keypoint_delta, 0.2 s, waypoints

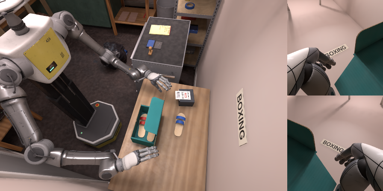R -18 849 149, 82 52 23, 50 -85 15, 104, tips 9 -11 133, 25 113 135, 6 113 135, -11 114 131. L 87 856 560, 61 51 -61, -36 86 37, 104, tips 9 10 133, 25 -113 135, 7 -113 136, -11 -113 132. Base. Camera 1083, -5 85 52, 100 6 0

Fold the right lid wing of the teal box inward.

R526496479514491500502483491t500501501i500499500m500499500r500501500 L534488494512491494505484506t500500500i500500500m500500500r500501500 B500500500
